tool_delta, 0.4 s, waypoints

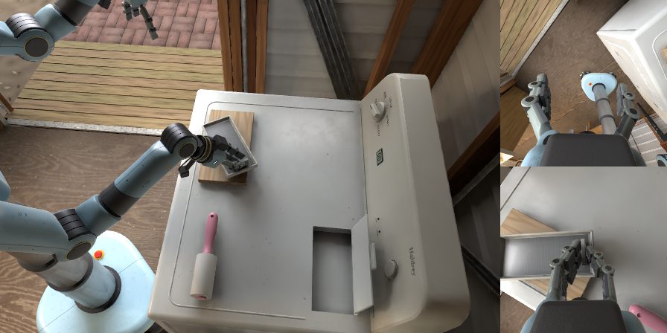R -34 906 565, 58 78 25, 41 -1 -91, 8. L -329 789 976, 0 100 0, 64 0 -77, 104. Camera 977, 0 86 52, 100 0 0

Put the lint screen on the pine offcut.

R488490511500500500492 L500500500
